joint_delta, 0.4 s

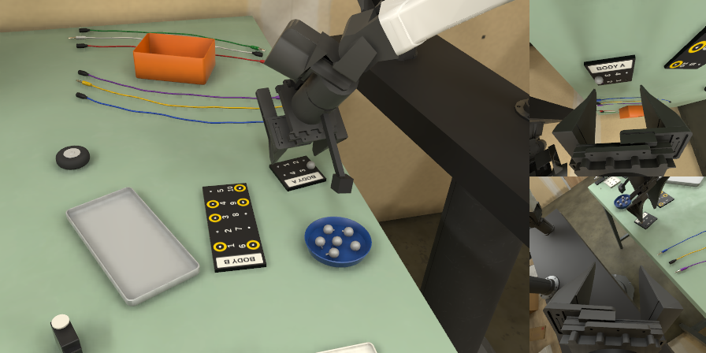R joints -32 -55 151 89 37 107, 192 -192 184, 38 70 -60, 70 -64 -31, 75. L joints 36 36 88 28 63 -46, 434 -29 39, 7 -61 -79, 100 5 6, 75. Camera 776 644 563, -32 -73 -60, -93 38 3

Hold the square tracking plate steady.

L500501503494500501500
